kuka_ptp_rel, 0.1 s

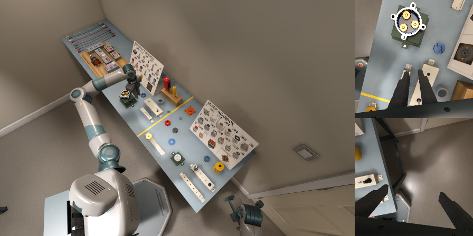R joints 102 43 -89 101 -80 97 -121, 602 -239 163, 0 0 -100, 0 -100 0, 128. L joints 68 108 -59 101 -82 99 -48, 309 717 154, -1 0 -100, 69 73 0, 22. Torso joints 641. Base. Camera 342 -123 1173, 16 46 -87, 94 -34 -1

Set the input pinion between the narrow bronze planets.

L: PTP_REL {A1 -0.57, A2 -1.91, A3 0.30, A4 1.22, A5 -0.21, A6 -0.68, A7 4.90}
